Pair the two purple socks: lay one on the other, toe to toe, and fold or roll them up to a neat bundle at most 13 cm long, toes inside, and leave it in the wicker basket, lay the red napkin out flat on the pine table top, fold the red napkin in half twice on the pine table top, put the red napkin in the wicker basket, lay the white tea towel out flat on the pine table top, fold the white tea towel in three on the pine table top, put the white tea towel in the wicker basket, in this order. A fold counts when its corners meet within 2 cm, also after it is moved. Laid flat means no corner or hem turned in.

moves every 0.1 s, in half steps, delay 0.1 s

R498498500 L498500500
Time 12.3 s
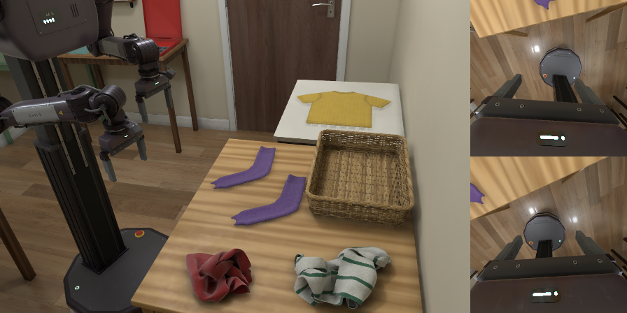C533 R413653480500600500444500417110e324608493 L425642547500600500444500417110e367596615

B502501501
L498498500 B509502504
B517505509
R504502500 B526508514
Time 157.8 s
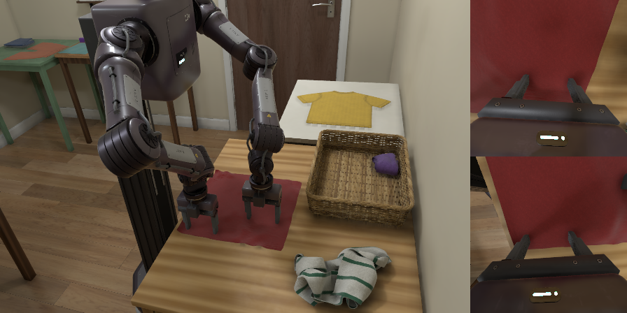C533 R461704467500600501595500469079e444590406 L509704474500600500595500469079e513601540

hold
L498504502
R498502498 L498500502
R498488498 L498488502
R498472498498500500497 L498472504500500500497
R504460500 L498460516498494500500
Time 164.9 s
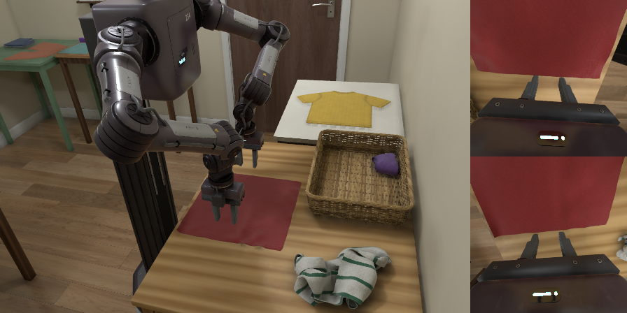C533 R481687457500600500594500467041e446580403 L501691530499600500406499533041e529598594

L517496494
L504498500
hold
hold
R498516500 L498512502
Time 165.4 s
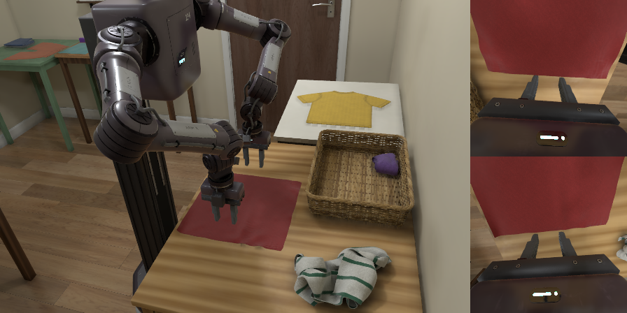C533 R481687457500600500594500467041e445580403 L505690529500600500406499533041e530596593

R498534502 L498526502
R496544502500498498500e517514508 L498538502500498500500
R496548502e517518510 L500542502
R498546502 L500540502
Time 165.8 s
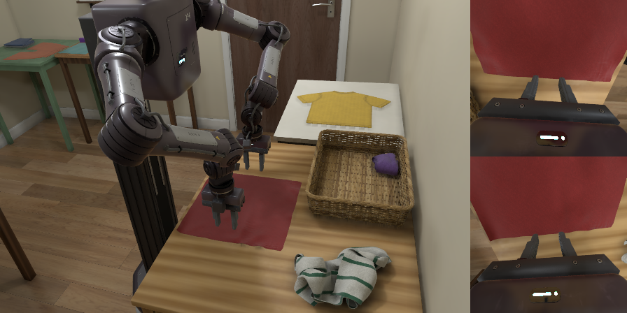C533 R481694457500600500595500467041e447582404 L505695529499600500405499533041e529598593

R496540502 L498534502
R496530502 L498528502
R498522502 L498522500
R500514502 L498514500
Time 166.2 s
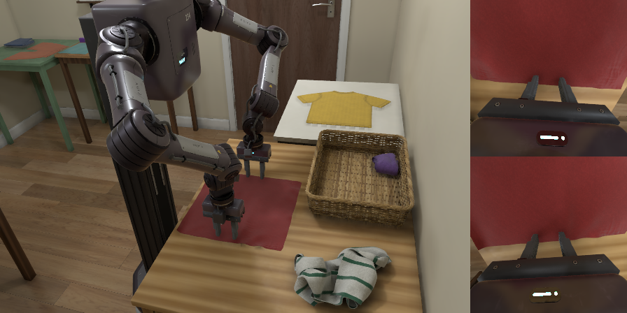C533 R481703457500600500595500468041e449587406 L505703529500600501405499532041e527602592

R498508500 L498506502
L498506502
R498508500500500500490 L498506502500500500490
R498508500500500500490 L498506502500500500490
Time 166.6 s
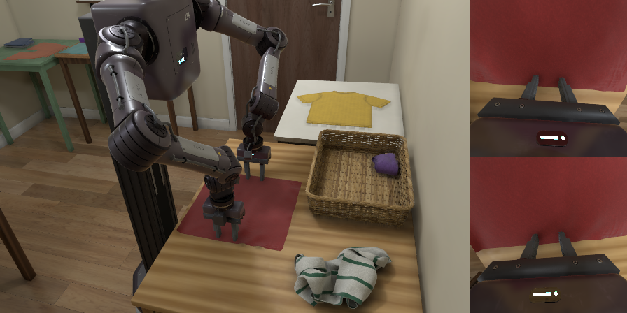C533 R481704457500600500595500468041e450587406 L505704528500600500405500532041e527602592

R498508500500500500490 L498506502500500500490
hold
R498508500500500500490
R498508500500500500490 L498506502500500500490
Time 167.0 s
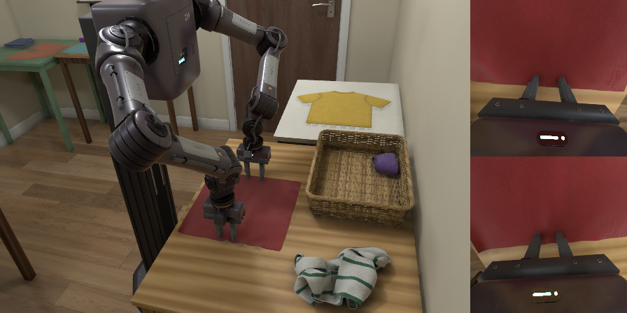C533 R481704457500600500595500468032e450587406 L505704528500600500405500532033e527602592

R498508500500500500490 L500506502500500500490
R498508500500500500490 L500506504500500500490
L500506504500500500490
R496508500500500500490 L498506504500500500493
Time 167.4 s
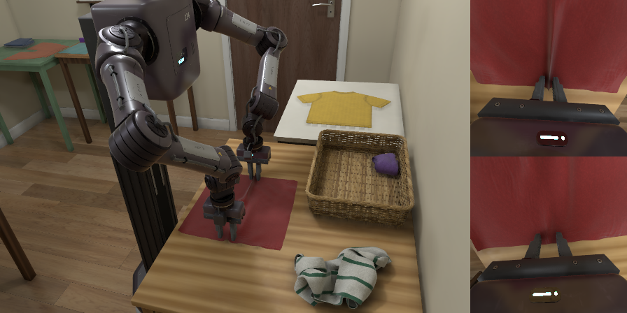C533 R481704457500600500595500468023e450587406 L505704528500600500405500532014e527602592

R496508500500500500490 L498506504500500500494
R496508500500500500493
R498508500500500500494 L498506502500500500495
hold
